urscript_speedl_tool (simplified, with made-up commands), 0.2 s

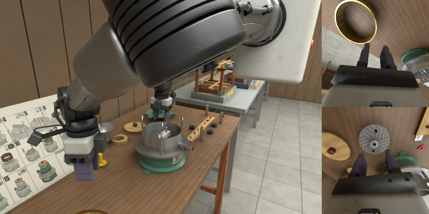R 5 404 976, 0 100 0, 89 0 -46, 48. L -173 316 428, 0 100 0, 1 0 100, 30. Base. Camera 505, 0 34 94, 100 -1 0

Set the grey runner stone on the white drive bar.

right: speedl(in_tool([0.021, -0.007, 0.073, -0.01, -0.01, 0.08]), a=5)
right: rq_move(124)
left: speedl(in_tool([0.000, 0.000, 0.000, 0.00, 0.00, 0.00]), a=5)
left: rq_move(174)
set_base([0.000, 0.000, 0.00])
